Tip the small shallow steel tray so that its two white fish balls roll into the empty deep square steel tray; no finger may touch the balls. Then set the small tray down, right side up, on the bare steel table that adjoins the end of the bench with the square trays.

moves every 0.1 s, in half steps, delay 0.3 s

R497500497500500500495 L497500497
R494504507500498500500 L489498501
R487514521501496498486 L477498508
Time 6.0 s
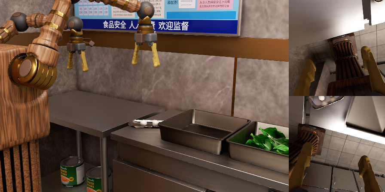C514 R503555585500600500580500440100e432481554 L419569642500600500580500440100e344510656

R477530550499492496500 L454498522
R465546577497486495483 L429498535
R457562598498482493500 L409498546
R454572607498478493481 L399500552
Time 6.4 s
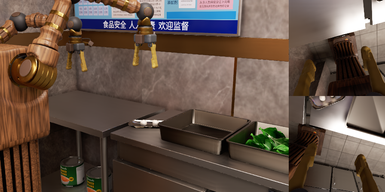C514 R502556586500600500581500441082e432481554 L417569643500600500580500440100e342510657

R454580607498478493500 L395498552
R454584605498476491479 L395498550
R455590602498476491500 L395498552
R457596598498474491476e523574578 L395500552
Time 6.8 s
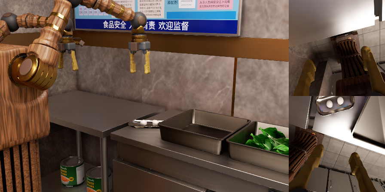C514 R496566602503600499586496449053e429485562 L404569650500600500580500440100e330511661

R460602593498472491500e536578569 L395498552
R464608587498472491491e539582566 L397498551
R467614578499470489500e544588563 L397498551
R469620568499470489500e541596564 L397500553
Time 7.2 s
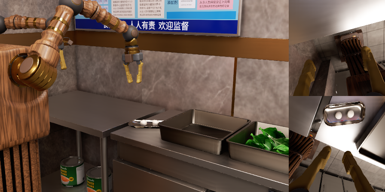C514 R489581618508600497592491461020e427492573 L387569659500600500580500440100e312513665

R475626555497468489500e538602563 L395498552
R481632542497466489500e539608559 L395498552
R487620530497470489500e537602551 L395498550
R491600516498476491500 L397498551
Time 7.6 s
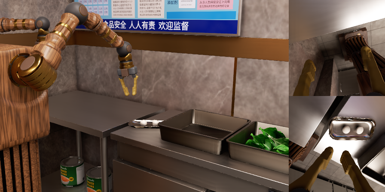C514 R484599631514599497596486477018e430501581 L371569668500600500580500440100e295518665

R496566507500484494500 L418498538
R496534499501490496500 L450498523
L477498508
R499502496
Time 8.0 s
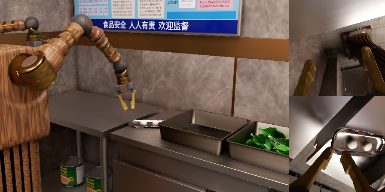C514 R483618636519598498598480492018e433512588 L355569676500600500580500440100e280525663

hold
hold
hold
L499498498
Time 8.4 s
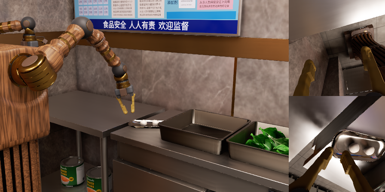C514 R482621637521598499598479495018e434515589 L351569678500600500580500440100e275528661

R497496495 L497496495
R495496494
hold
hold
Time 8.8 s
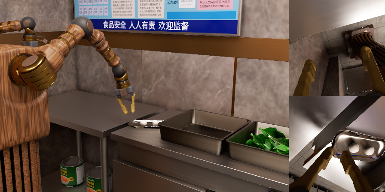C514 R483621636521598499598479495018e434515589 L350569678500600500580500440100e275528661

hold
R499514498
R498534499
R498554499
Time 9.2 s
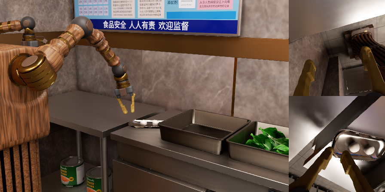C514 R482621636521598499598479495018e434515589 L350569678500600500580500440100e275528661

R496562499
R496558499
R497552497
R497542497
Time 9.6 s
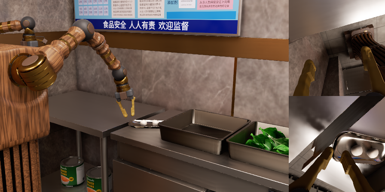C514 R482626636521598499598479495018e435518590 L350569678500600500580500440100e275528661

R499534498
R499526498
R497520495
hold
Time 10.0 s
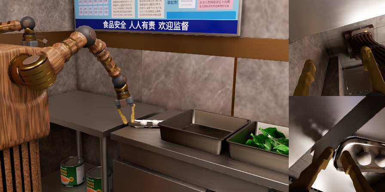C514 R482635637521598499598479495018e436524593 L350569678500600500580500440100e275528661

hold
R499510496500500500483
hold
R501508496
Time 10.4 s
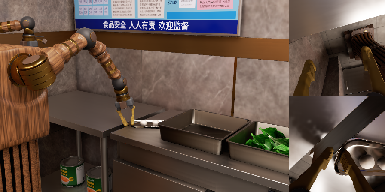C514 R482637637521598499598479495018e437526593 L350569678500600500580500440100e275527661

hold
hold
hold
hold
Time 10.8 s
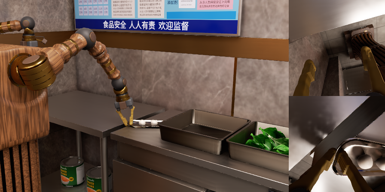C514 R482637637521598499598479495004e436527594 L350569678500600500580500440100e275528661

hold
Re530536498
Re543532490
Re557532483
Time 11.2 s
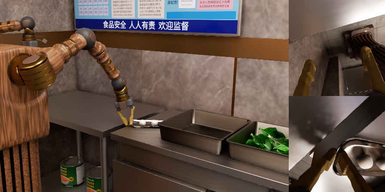C514 R482637637522598499597478495003e436527594 L350569678500600500580500440100e275528661

Re569534479
Re574536474
R499508496e577540471
Re576544468
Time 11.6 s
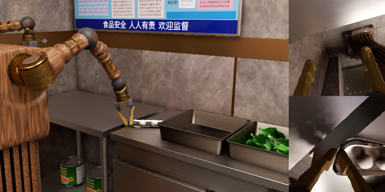C514 R482637637522598499597478495003e438526593 L350569678500600500580500440100e275528661

Re577550466
Re577556464
R497508495e576560462
Re574566461
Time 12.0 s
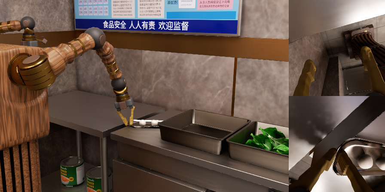C514 R482637637522598499597478495003e447526588 L350569678500600500580500440100e275527661

R499504496500500494500e547558481
R499500496499500481500
R502496494499500466500
R502492494498500456500
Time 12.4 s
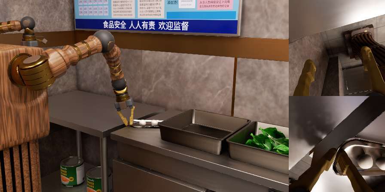C514 R482637637522597499597478496003e457528582 L350569678500600500580500440100e275528661

R501488496498500451500
R499484498497500447500e420524558
R498480499497498447500e426534553
R499480498499498448500e441542543
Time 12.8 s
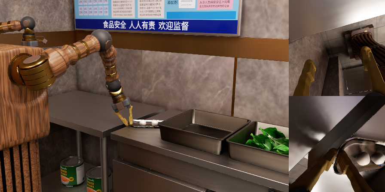C514 R483637636539592498592461495002e454528584 L350569678500600500580500440100e275528661

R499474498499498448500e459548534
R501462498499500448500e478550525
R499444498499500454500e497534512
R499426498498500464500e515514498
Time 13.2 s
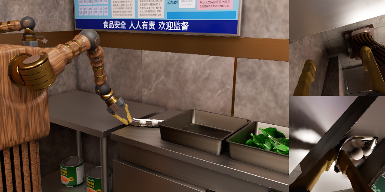C514 R483635636563578497578437497002e440527592 L350569678500600500580500440100e275527661

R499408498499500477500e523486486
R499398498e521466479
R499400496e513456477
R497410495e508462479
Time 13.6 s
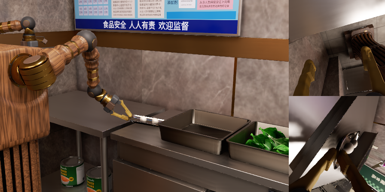C514 R483626637579561497561420497005e437529594 L350569678500600500580500440100e275528661

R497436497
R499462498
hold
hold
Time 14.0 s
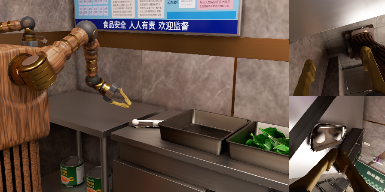C514 R483611636581558497558419497000e438519590 L350569678500600500580500440100e275528661

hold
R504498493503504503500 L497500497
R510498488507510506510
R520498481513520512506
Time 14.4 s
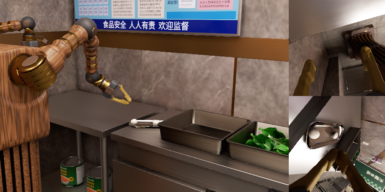C514 R483608637581558496558418497000e438516588 L350569678500600500580500440100e275528661

R528498477520526516506
R533498474523532519500
R535500475525534522504
R532502476525536522500
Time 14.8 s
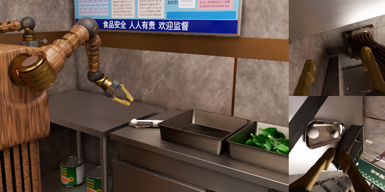C514 R485608635579561494561421490006e440515587 L350569678500600500580500440100e275528661

R532502476525536522503
R530504477525536522500
R528504477525536522500e559536476
R525506478525536522500
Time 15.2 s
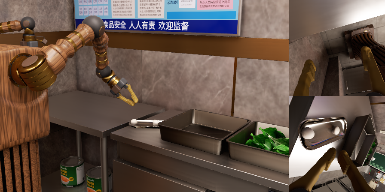C514 R491608632569571488565431469009e447514582 L350569678500600500580500440100e275528661

R525506480525536522504
R524508482525536522500
R522508483525536522500
R520510483525536522500
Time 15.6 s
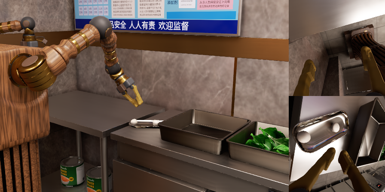C514 R496609629557581486565445447012e455514576 L350569678500600500580500440100e275528661

R519510485525534522504
R517510486527534522500
R514512487527536522500
R512512487525536522500
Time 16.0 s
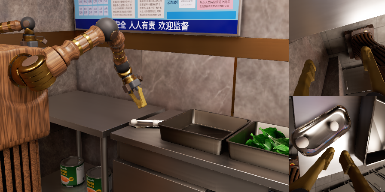C514 R500611627544589487558461428016e462516570 L350569678500600500580500440100e275528661

R510514488525536522500
R510516488525536522500
R509516490525536522500e537554482
R509516492525536522500
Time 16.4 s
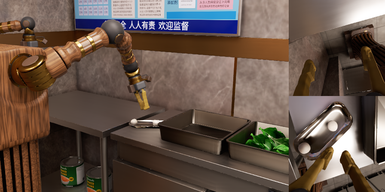C514 R502613625530595493546479414017e468518564 L350569678500600500580500440100e275528661

R506518493525536522500
R504520493525534520500
R502520494525536520500
R499520496525536520500
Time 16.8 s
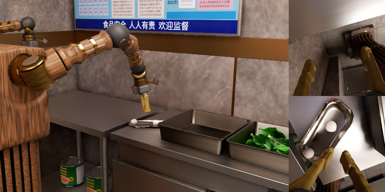C514 R504616624517599501529496404017e474521558 L350569678500600500580500440100e275528661

R499520496525534522500
R499518498520528518500
R499512498517522513500
R497506497
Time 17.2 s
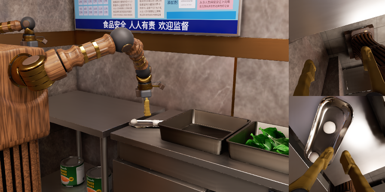C514 R505619624507599512509512401017e478525552 L350569678500600500580500440100e275528661

R497502497505508504500
hold
hold
hold
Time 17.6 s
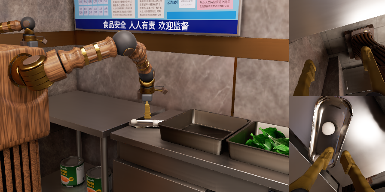C514 R505622624501598520497520402017e481528548 L350569678500600500580500440100e275528661

R497518495500498500500
R497538495
R497558495
R499564496501498498500e504572535
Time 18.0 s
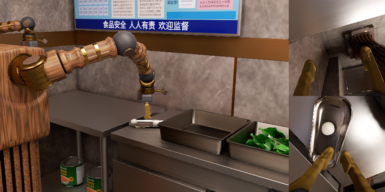C514 R505622624501598521496521402017e481528548 L350569678500600500580500440100e275528661

R497560495e502570534
R497550495
R497536495
R497524497
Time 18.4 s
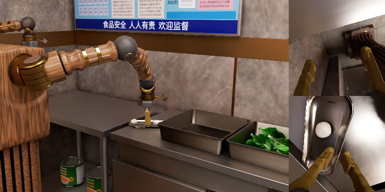C514 R505631624500598521497521402017e482532550 L350569678500600500580500440100e275528661

R497514495
R497512495500500500483
hold
hold
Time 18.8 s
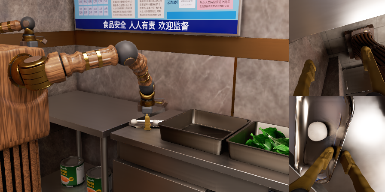C514 R505636624501598521497521402017e482537552 L350569678500600500580500440100e275528661

hold
hold
hold
R497500497506500500500 L501498498
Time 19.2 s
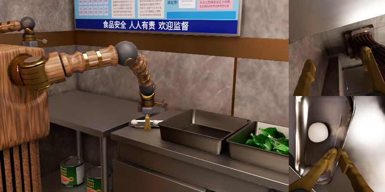C514 R505637624501598521497521402003e482537552 L350569678500600500580500440100e275528661

R495494496515502498500
R494494498526504497500
R492492500534508498500
R490490499540510497500
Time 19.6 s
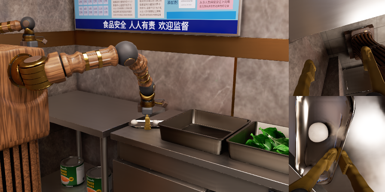C514 R505637624501597524497524403003e482537551 L350569678500600500580500440100e275528661

R487488500543510496500
R485486502545510495500
R480484503545510495500
R478482504545510495500
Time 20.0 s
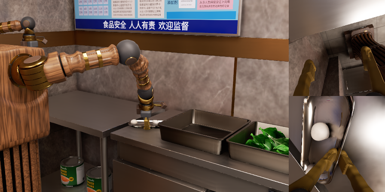C514 R504636625503591541493541409002e484536545 L350569678500600500580500440100e275528661

R482478503543510494500
R485464502535508496500
R488448499524504497500
R490428499515502498500e499480483
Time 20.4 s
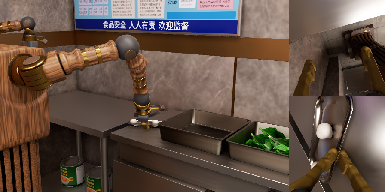C514 R503635625508578562490562422002e484531543 L350569678500600500580500440100e275528661

R492416500
R492408500
R492406500
R490412497
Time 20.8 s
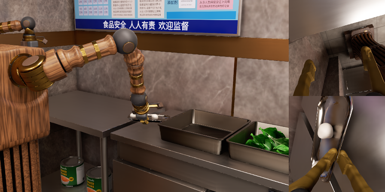C514 R502627625512570571489572431002e482525543 L350569678500600500580500440100e275528661

R490424497
R490448497
hold
hold
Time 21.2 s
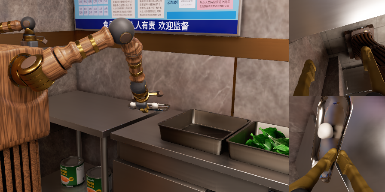C514 R502612625512569571488572432002e479516537 L350569678500600500580500440100e275528661

hold
hold
hold
hold
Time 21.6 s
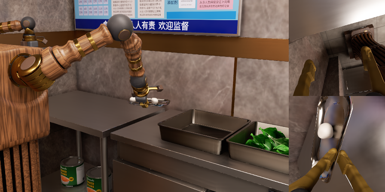C514 R502608625512569571488572432002e478513533 L350569678500600500580500440100e275528661

R494498500
hold
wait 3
R506498485
R524498469500502500500
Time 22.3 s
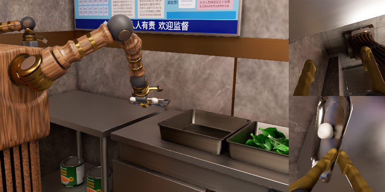C514 R502608626512569571488572432002e479513533 L350569678500600500580500440100e275528661

R554498443500506500500
R578496421500510500500
R597494406501512498500
R606492396501514498500e526614385
R609494392501514498500e516612403
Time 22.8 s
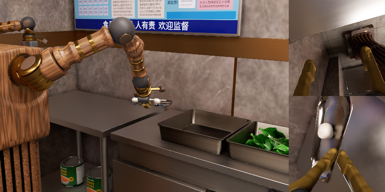C514 R506608622512569571488572432002e481517527 L350569678500600500580500440100e275528661

R609494391500514500500e508598425
R609494391500514500500e503576453
R607492392498514499500e502558473
R606486394493514496500
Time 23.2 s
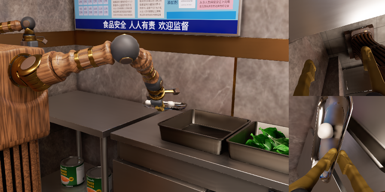C514 R523608608517569570484572433002e485532505 L350569678500600500580500440100e275528661

R606478396486514492500
R602470401475512486500
R597466406465512483500
R589470416458512481500
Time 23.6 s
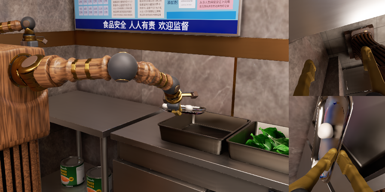C514 R541607592522570568479571433002e484543494 L350569678500600500580500440100e275528661

R580476426454512480500
R568486439452510480500
R556496452451508481500
R538502470451508481500
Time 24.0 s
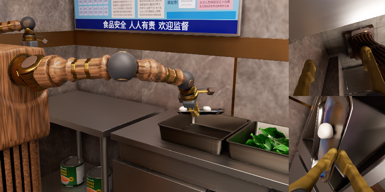C514 R558604577531578554479561424002e484541495 L350569678500600500580500440100e275528661

R523506486451506481500
R508506502449504481500
R497502512449502481500
R490496520451502481500e502486634
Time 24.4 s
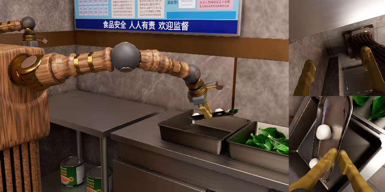C514 R569604569541586531480542411002e486535505 L350569678500600500580500440100e275528661

R484490525451502483500e496496632
R484480527451504483500e493506636
R483472528451504483500
R481468530451504483500
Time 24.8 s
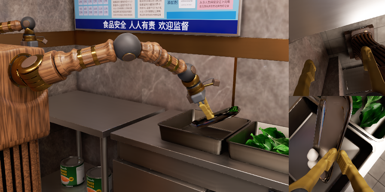C514 R570606570550586507482518403002e486528520 L350569678500600500580500440100e275528661

R480468532453502484500
R481472530456502485500
R482476524464502487500
R487482515476502491500
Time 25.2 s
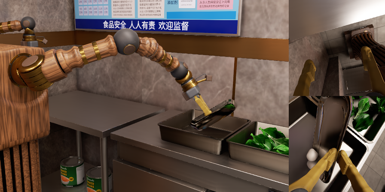C514 R569603575557580483480493402002e483525536 L350569678500600500580500440100e275528661

R490488505487502494500
hold
hold
hold
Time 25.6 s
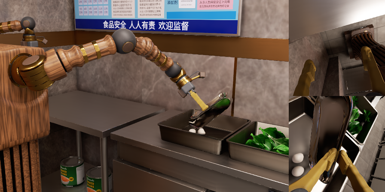C514 R567600580562571466478474406002e480526549 L350569678500600500580500440100e275528661

hold
hold
R495496494
R496496493
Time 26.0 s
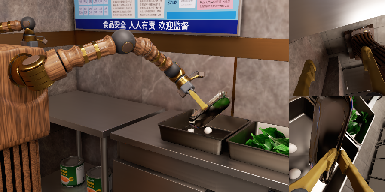C514 R566599581563569464477472407002e479526551 L350569678500600500580500440100e275528661

hold
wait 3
R496490493506498502500
R494486492511496505500
R490480491521492513500
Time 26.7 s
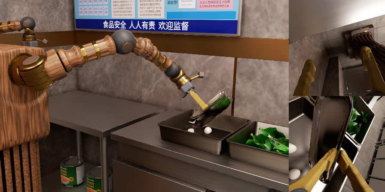C514 R567599580563569464477472407002e480526551 L350569678500600500580500440100e275528661

R483476495530488517500
R472474504537484521500
R458476517541484523500
R443482531541484525500e511504447
